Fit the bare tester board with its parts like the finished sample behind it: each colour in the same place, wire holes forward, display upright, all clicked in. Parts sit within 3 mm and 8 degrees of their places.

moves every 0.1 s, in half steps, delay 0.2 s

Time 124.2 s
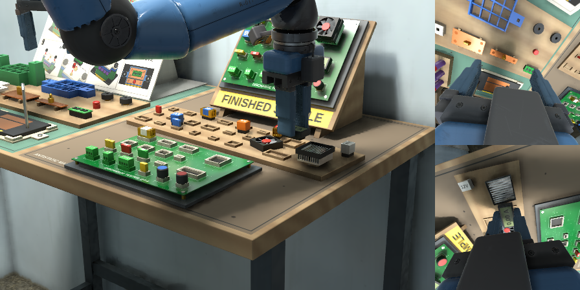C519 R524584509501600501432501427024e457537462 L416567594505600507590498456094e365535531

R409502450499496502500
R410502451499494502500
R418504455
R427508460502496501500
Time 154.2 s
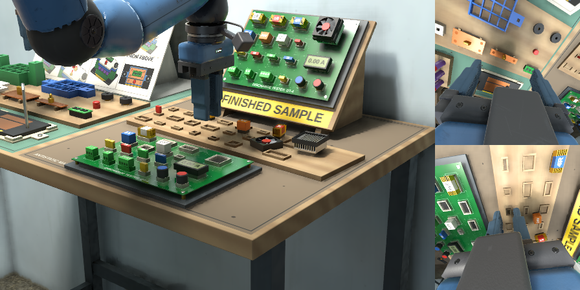C519 R499586540500600499558501581023e454534475 L416567594505600507590498456094e365535531

R549502520
R528504513500498500500
R512502505
hold
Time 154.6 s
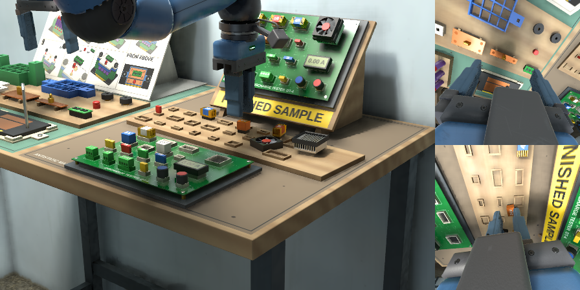C519 R510587545500600499557501582023e462529482 L416567594505600507590498456094e365535531

hold
hold
R499514502
R500528503500502500500
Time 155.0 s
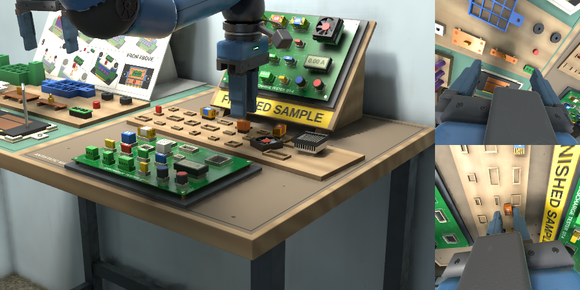C519 R510587545500600499557501582023e462529482 L416567594505600507590498456094e365535531

R499528502
R500518500
R500510500
hold
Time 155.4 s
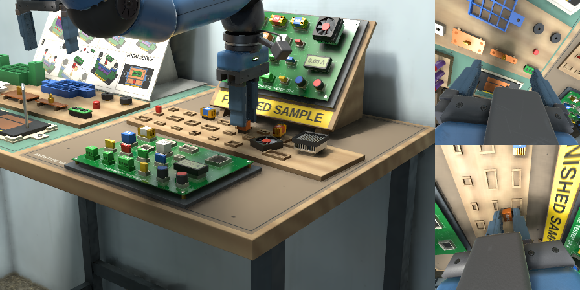C519 R510592546500600499557501582023e462528483 L416567594505600507590498456094e365535531

hold
R498498499501500498477
hold
R500500500500500500500
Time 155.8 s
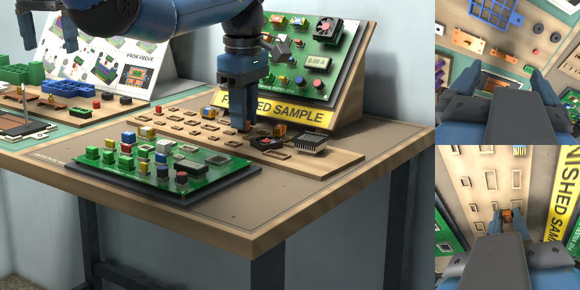C519 R510592546500600500557500582023e462528482 L416567594505600507590498456094e365535531

hold
hold
hold
hold
hold
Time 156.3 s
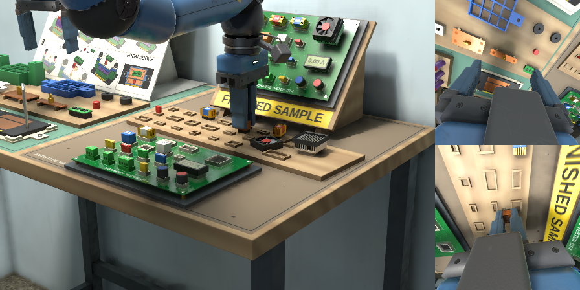C519 R510593546500600500557500582015e462528482 L416567594505600507590498456094e365535531

R498480499
R498464499500502500500
R495468496500512500500
R489480491500526500500
R479488485500548500500
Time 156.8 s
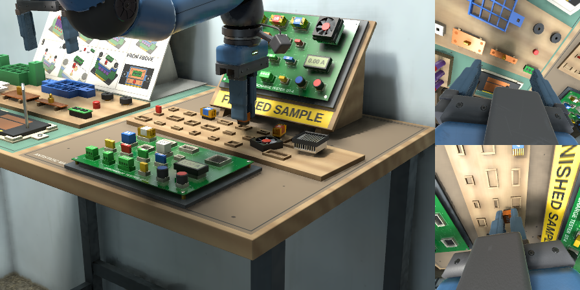C519 R510587545500600500561500580015e461529482 L416567594505600507590498456094e365535531

R471496481500564500500
R467500478499574502500
R465500476499578502500
R464500475500578500500
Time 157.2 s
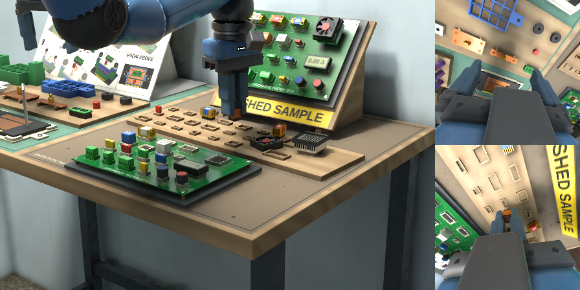C519 R504586541500600499590500544015e457532477 L416567594505600507590498456094e365535531

R465500476500580500500
R466500475500580500500
R466500475500580500500
R464500475502580501500
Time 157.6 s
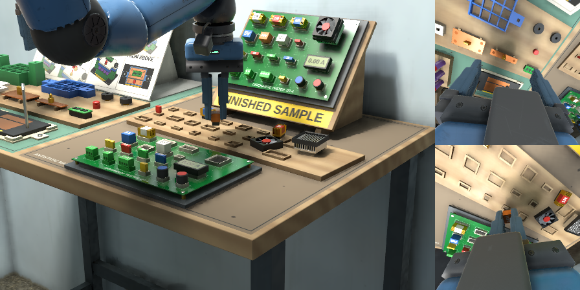C519 R496586536500600499599500485015e451536471 L416567594505600507590498456094e365535531

R465500476502580501500
R465500476500580500500
R465500476500580500500
R465500476500580500500
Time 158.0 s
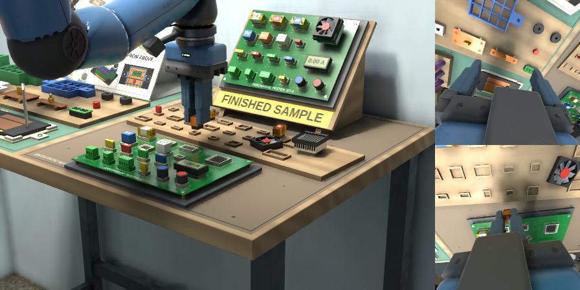C519 R488586530500600500571500430015e446539464 L416567594505600507590498456094e365535531

R464500475499580502500
R465500476500580503500
R465500476502580501500
R465500476500580500500
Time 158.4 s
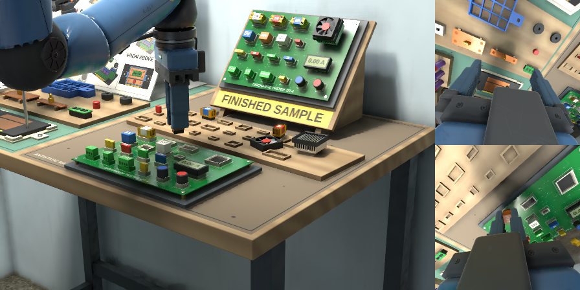C519 R480586524499600500510500400015e441540457 L416567594505600507590498456094e365535531

R466500475500578500500
R468500476500574500500
R471500481500566500500
R480504486500548500500
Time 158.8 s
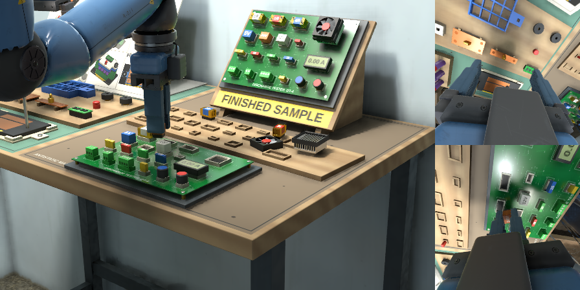C519 R472586519500600500454500411015e436541450 L416567594505600507590498456094e365535531

R488508493500528500500
R493506496500514500500
R498502499
hold
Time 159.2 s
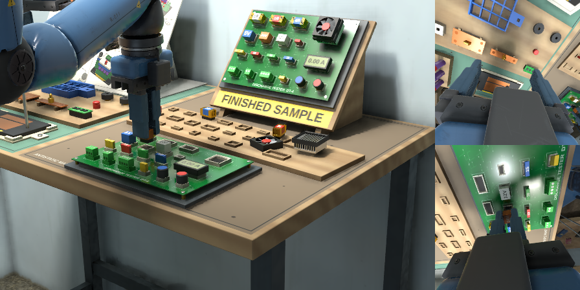C519 R470587518500600500437500422015e434541447 L416567594505600507590498456094e365535531

hold
R500506497
R500512497
R500516497
R500518500
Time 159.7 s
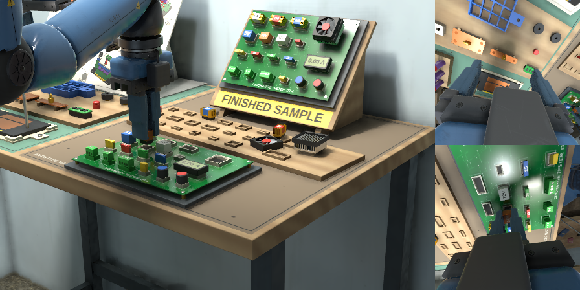C519 R470588517500600500437500422015e434541446 L416567594505600507590498456094e365535531

R500514500
hold
hold
hold
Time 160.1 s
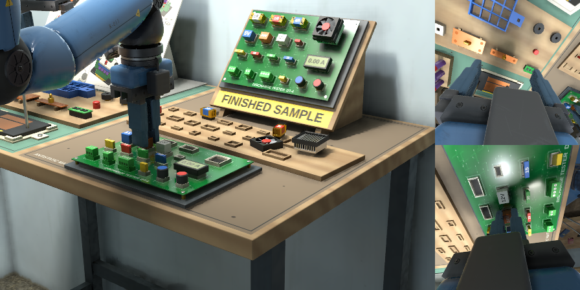C519 R470590517500600501437501422015e434541446 L416566594506600507590498456094e365535531

R501502498
R500498500
hold
hold
hold
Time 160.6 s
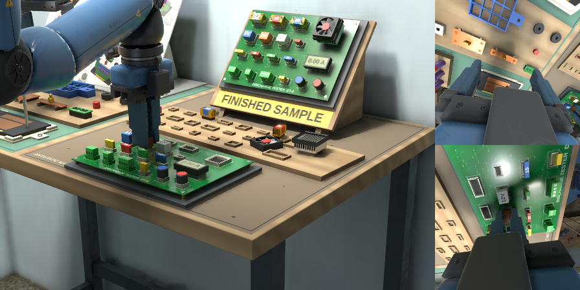C519 R470590517500600501437500422015e434541446 L416567594505600507590498456094e365535531

hold
hold
R500498500500500500515
R500498500500500500508
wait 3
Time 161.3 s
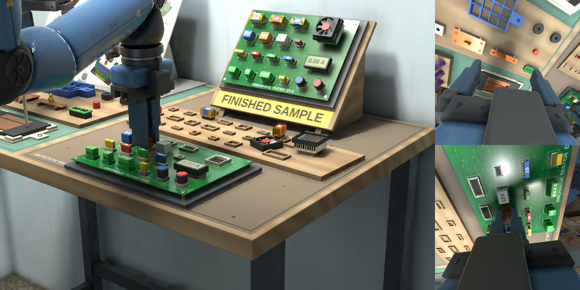C519 R470590517500600501437500422030e434541446 L416567594505600507590498456094e365535531

hold
hold
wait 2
R500482497
R500468500500498500496
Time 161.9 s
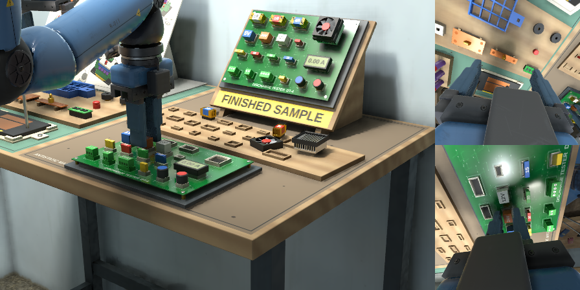C519 R470590517500600501437500422023e434541446 L416567594505600507590498456094e365535531

R500478516500488500500
R500494534500476500500
R501498558500458500500
R500498578500442500500
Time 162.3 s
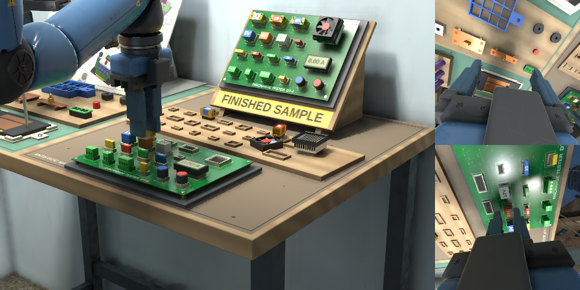C519 R470586520500600501443500418023e436541450 L416566594505600507590498456094e365535531

R498500590500432500500
R500500594500430500500
R499498595500428500500
R499498595502428501500
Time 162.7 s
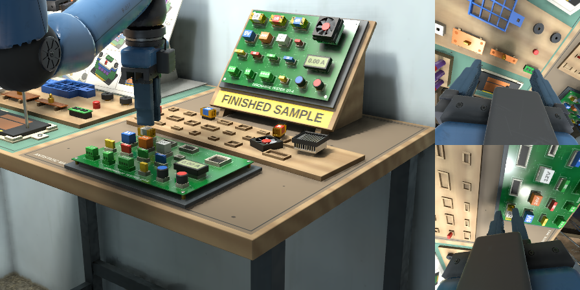C519 R470586537500600500485500401019e442538466 L416567594505600507590498456094e365535531

R500498594502428501500
R500498594500430500500
R500498588501434498500
R500498575503442500500
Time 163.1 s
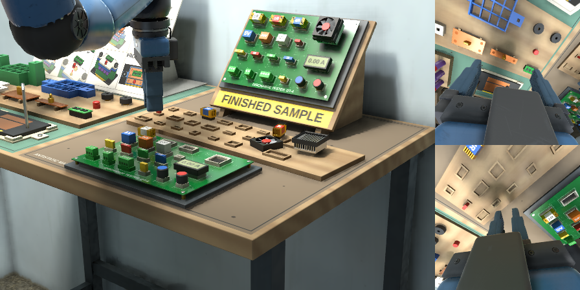C519 R470586561499600499545499411019e446531486 L416567594505600507590498456094e365535531

R499504554502458501500
R500510534500474500500
R500508516501488498500
hold
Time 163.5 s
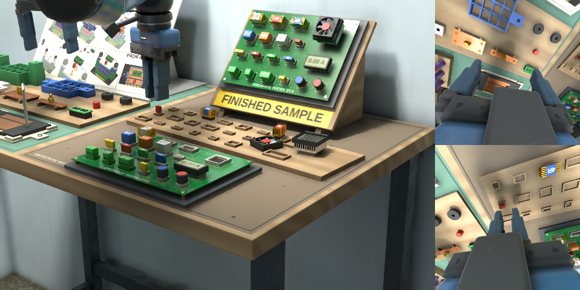C519 R470587573499600499571500430019e448523498 L416567594505600507590498456094e365535531

R500500497502500501500
hold
R500498500500500500500
R502500501
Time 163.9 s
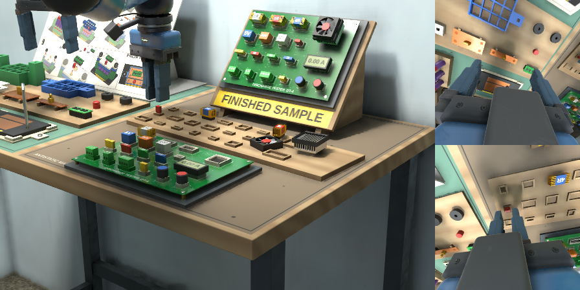C519 R470588574499600500573500432019e449523498 L416567594505600507590498456094e365535531

R502514501
R500524500500498500500
R500524500
R500518500
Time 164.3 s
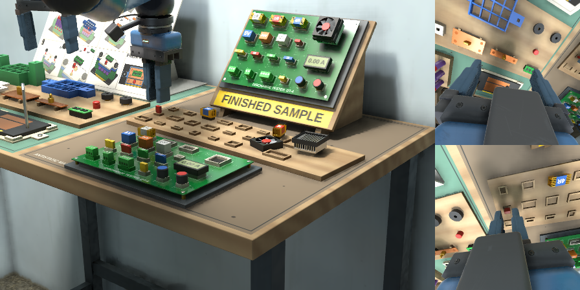C519 R470590575499600500574500432019e449523499 L416567594505600507590498456094e365535531

hold
R500502500
R500500500500500500481
hold
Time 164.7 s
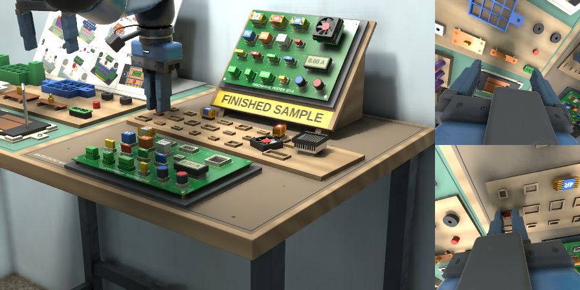C519 R470593575499600500574500433019e449522499 L416567594505600507590498456094e365535531

hold
hold
hold
hold
hold
